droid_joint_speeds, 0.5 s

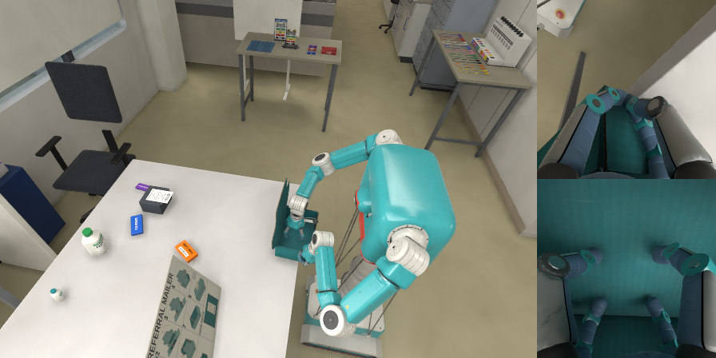R joints 53 13 -65 87 53 -93 31, 385 -12 895, 1 1 -100, 71 71 1, 67, tips 0 -40 123, 41 0 123, 0 40 123, -40 0 123. L joints 30 36 -59 127 32 -97 -18, 321 139 906, 24 -7 -97, 10 99 -4, 22, tips 0 3 123, 8 0 125, 0 -33 124, -9 0 124. Torso joints 567. Base. Camera 379 832 2097, 12 -69 -71, -98 -19 2

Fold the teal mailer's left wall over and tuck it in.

[0.00, 0.00, 0.00, 0.00, 0.00, 0.00, 0.00, 0.47, 0.000, 0.000, 0.000, -0.003, 0.000, 0.000, 0.000, 0.000, 0.000, 0.000, 0.000, 0.000, -0.13, 0.18, 0.15, 0.05, 0.16, 0.40, -0.17, 0.95, 0.000, 0.003, -0.001, 0.002, 0.000, 0.000, 0.000, 0.000, 0.000, -0.002, 0.000, 0.001, 0.000, 0.000, 0.000, 0.000]
